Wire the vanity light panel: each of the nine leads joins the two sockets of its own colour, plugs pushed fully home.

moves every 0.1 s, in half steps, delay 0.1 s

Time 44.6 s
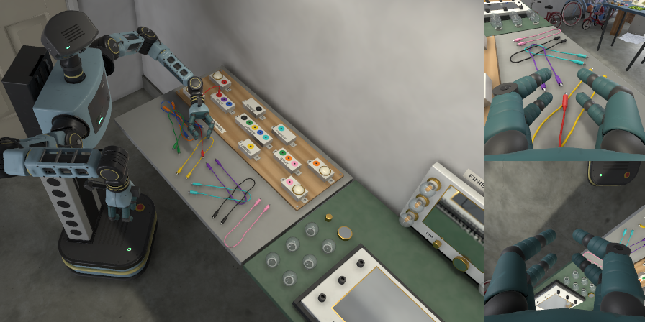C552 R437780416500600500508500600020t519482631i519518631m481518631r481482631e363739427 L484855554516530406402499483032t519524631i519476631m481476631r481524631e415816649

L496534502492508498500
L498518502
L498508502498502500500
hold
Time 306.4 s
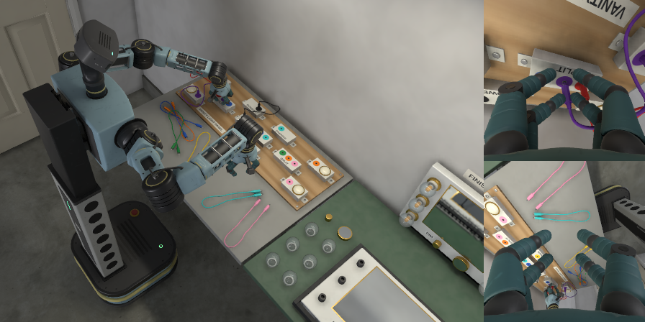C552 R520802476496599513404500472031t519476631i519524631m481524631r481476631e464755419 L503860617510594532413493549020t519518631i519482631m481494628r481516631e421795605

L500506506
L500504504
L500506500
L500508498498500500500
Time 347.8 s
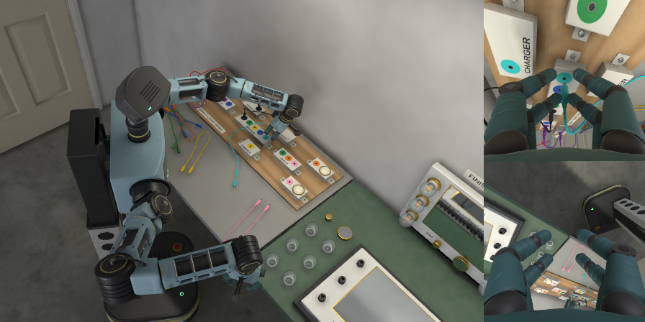C552 R522802378503599513403500524031t519476631i519524631m481524631r481476631e446755356 L557857564474595518442500418019t519518631i519483631m481489629r481512629e495794565

L494512504
L492508504
L492506504
L492506504
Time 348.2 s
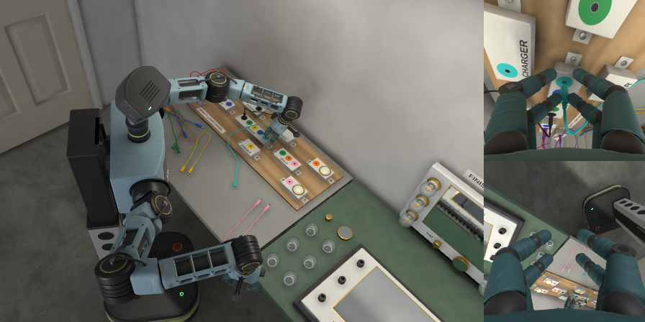C552 R522802378503599513403500524031t519476631i519524631m481524631r481476631e446755356 L556860565474595518442500418019t519518631i519483631m481489629r481512629e495796565

L496506504
L498506502
L498510502
L498514502
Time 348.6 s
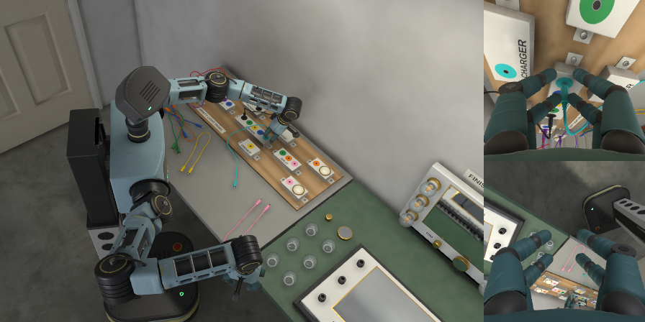C552 R522802378503599513403500524031t519476631i519524631m481524631r481476631e446755356 L556861565474595518442500418019t519518631i519483631m481489629r481512629e495796565

L496514502
hold
hold
hold
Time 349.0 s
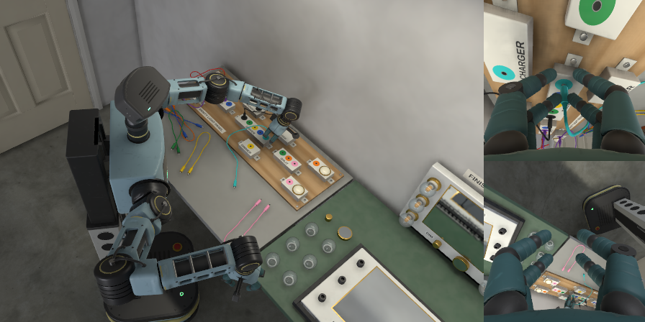C552 R522802378503599513403500524031t519476631i519524631m481524631r481476631e446755356 L556862565474595519443500418019t519518631i519483631m481490629r481511629e495796564

L498502502m500512495r500487495
L498496500m500504498r500496498
Lt500501500i500499500m500499500r500501500
L496496502t500503500i500497500m500497500r500503500
L496492502i500498500m500498500
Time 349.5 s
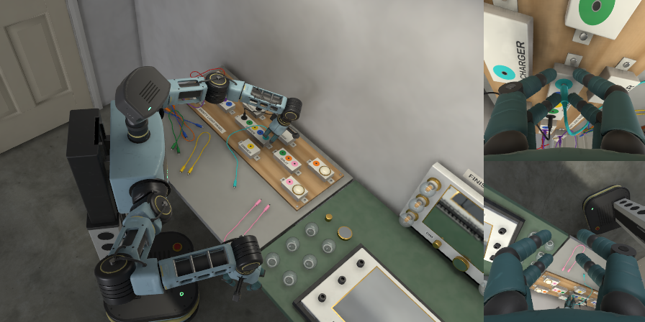C552 R522802378503599513403500524031t519476631i519524631m481524631r481476631e446756356 L556861565474595519442500418019t519518631i519483631m481488629r481513629e495796565

L494486504498500498500
L494482504498500496500e496488516
L494482504496500496500i500499500m500496501r500503501e492488518
L496488502e494490510
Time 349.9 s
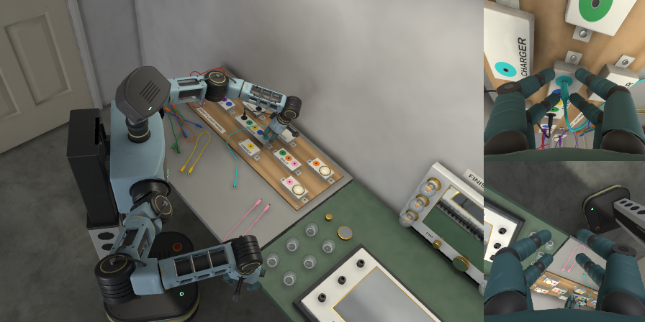C552 R522802378503599513403500524031t519476631i519524631m481524631r481476631e446756356 L556859565475595518442500418024t519521631i519481631m481486629r481515629e494795568

Lt500499500m500495501r500504501
Lm500496501r500503501
L498498502m500497501r500503501
hold
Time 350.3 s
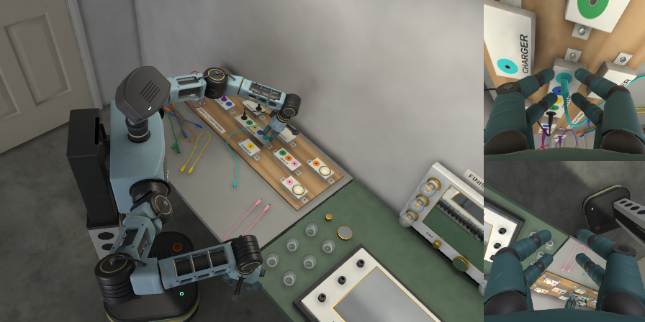C552 R522802378503599513403500524031t519476631i519524631m481524631r481476631e446756356 L555858565476596517442500418024t519520631i519480631m481482630r481518630e494794568

Lm500509501r500492500
Lm500516495r500483494
Lm500517494r500482493
Lm500516493r500483493
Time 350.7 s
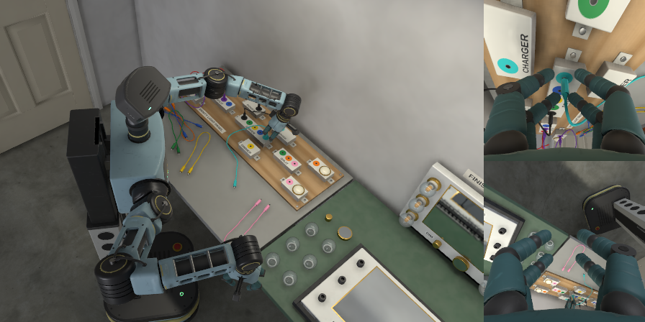C552 R522802378503599513403500524031t519476631i519524631m481524631r481476631e446756356 L555858565476596517442500418024t519520631i519480631m481491629r481509629e494794568

Lm500517491r500483491
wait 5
L498500500
L498504500
L498510500
L498518500
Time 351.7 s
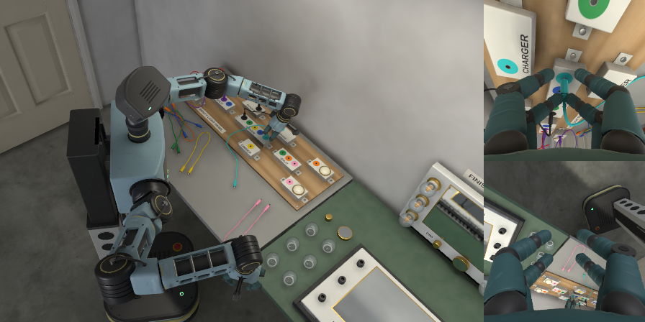C552 R522802378503599513403500524031t519476631i519524631m481524631r481476631e446756356 L556858565476596517443500418024t519520631i519480631m481491629r481509628e494794568

L498524502
L498530502
L498532504
L498534504
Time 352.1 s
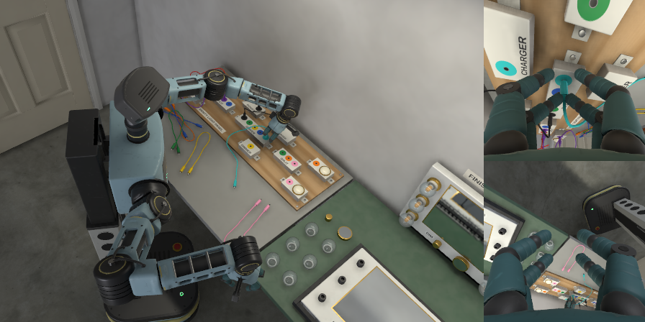C552 R522802378503599513403500524031t519476631i519524631m481524631r481476631e446756356 L556859565476595517443500418024t519520631i519480631m481491628r481509628e494795567

L498530504
hold
L498528502498500498500
hold
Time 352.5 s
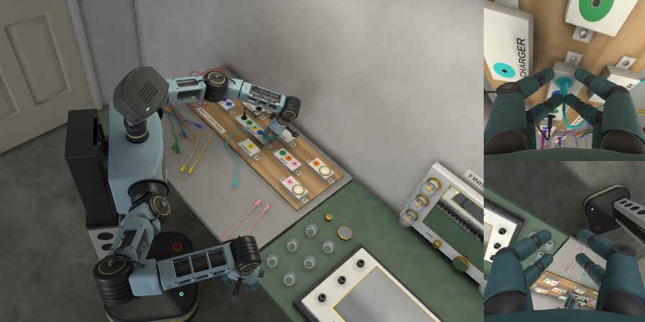C552 R522802378503599513403500524031t519476631i519524631m481524631r481476631e446756356 L555861565475595518443500418024t519520631i519480631m481491627r481508627e495796566

L498528504
hold
hold
L498514502
L498500502
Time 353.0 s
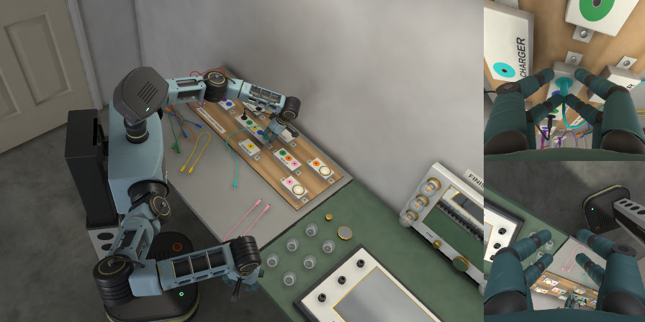C552 R522802378503599513403500524031t519476631i519524631m481524631r481476631e446756356 L555861565476595518443501418024t519520631i519480631m481491627r481508627e495796566

L500490502
L500484502
L498486500
L496488500r500483491
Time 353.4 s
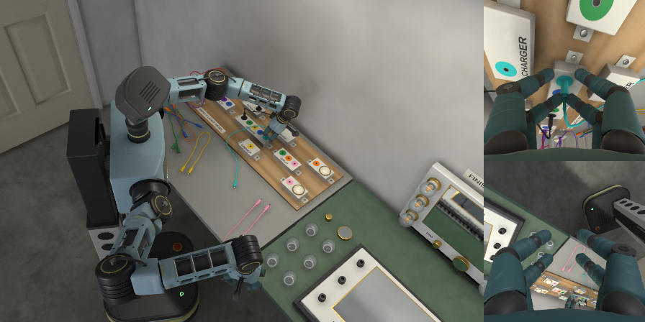C552 R523802378503599513403500524031t519476631i519524631m481524631r481476631e446756356 L556860565476595517443500418024t519520631i519480631m481491628r481509628e494795567

hold
hold
hold
L498494500t500503500i500498500m500483503r500516503
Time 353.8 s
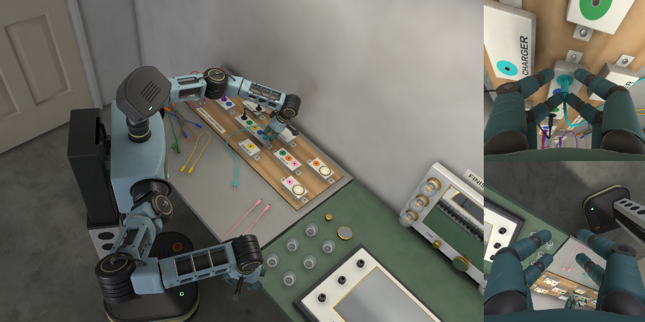C552 R522801378503599513403500524031t519476631i519524631m481524631r481476631e445756356 L556859565476596517443500418024t519520631i519480631m481491629r481509628e493795569

Lm500480503r500519503
L496496500t500502500i500498500m500478503r500521503
L496500500m500491501r500508501
L498492502m500501500r500499500
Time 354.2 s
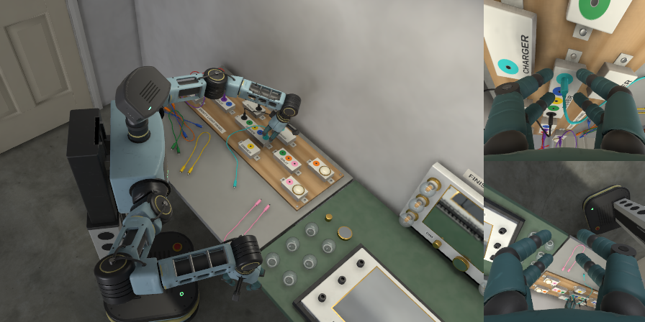C552 R522801378503599513403500524031t519476631i519524631m481524631r481476631e446756356 L555858565476596517443500418028t519523631i519478631m481474632r481526631e493795568

L498476502
L496446502498502498500
L496420500498502496500
L494400494494508490500e484452534
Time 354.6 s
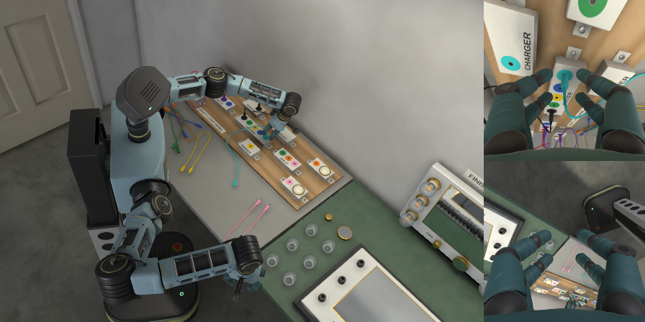C552 R522802378503599513403500524031t519476631i519524631m481524631r481476631e446756356 L556855565477596517442500418029t519523631i519478631m481476631r481524631e493793569

L492394488488516484500
L488410484482522480500
L486432482478526476500
L486456482476528476500
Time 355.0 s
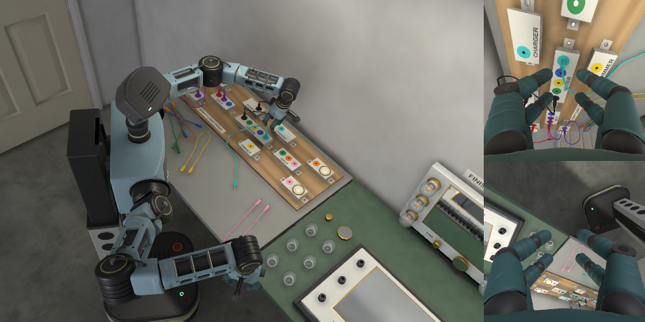C552 R522802378503599513403500524031t519476631i519524631m481524631r481476631e446756356 L555838563486598513436501423029t519523631i519478631m481477631r481523631e489786577

L486470482474528476500
L486480482472528478500
L486484482472528478500
L482486480470528478500
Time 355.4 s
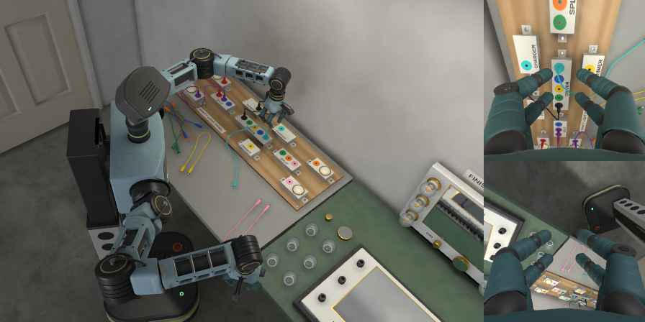C552 R522802378503599513403500524031t519476631i519524631m481524631r481476631e446756356 L553832560501600499424500435029t519523631i519478631m481477631r481523631e481785586

L480488478470528478500
L474494472468528480500
L470498466468528482500
L464502458466526484500
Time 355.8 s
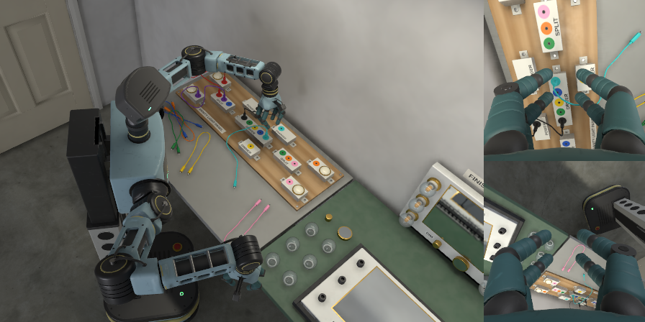C552 R522802378503599513403500524031t519476631i519524631m481524631r481476631e446756356 L551830555512597481414501448029t519523631i519478631m481477631r481523631e472788592

L459504452466526484500
L451510445464526486500
L445514439464526486500
L441518433462524488500
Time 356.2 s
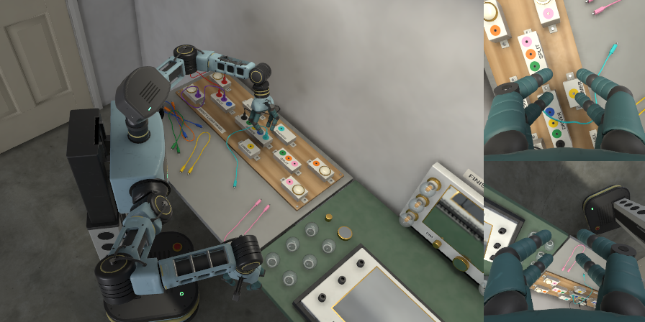C552 R522802378503599513403500524031t519476631i519524631m481524631r481476631e446756356 L544830547517590460407500463029t519523631i519478631m481477631r481523631e464791596

L437522429462524490500
L437528429462524490500
L439532431462526492500e466516508
L443538437460526494500
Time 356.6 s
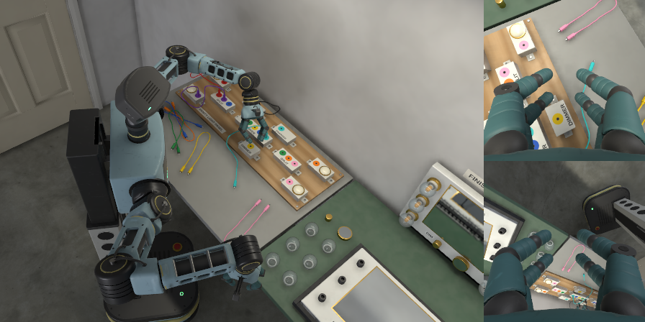C552 R522801378503599513403500524031t519476631i519524631m481524631r481476631e446756356 L533834533515576437402501478029t519523631i519478631m481477631r481523631e454795599

L449546443460526496500
L455558453460524496500
L464564462460524496500
L474572474462522498500
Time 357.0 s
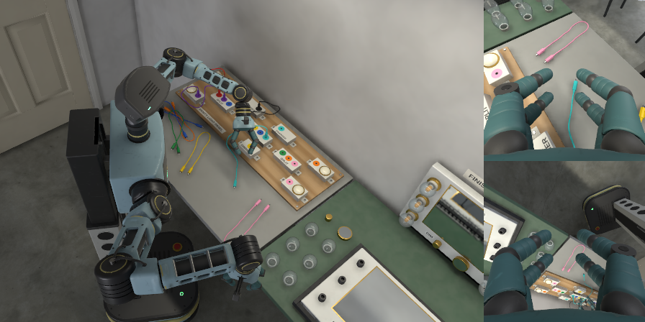C552 R522802378503599513403500524031t519476631i519524631m481524631r481476631e446756356 L525841524507561421400500491029t519523631i519478631m481477631r481523631e453799599

L482576484466522500500
L490574492472518500500
L494564498476514500500
L496546500484510500500
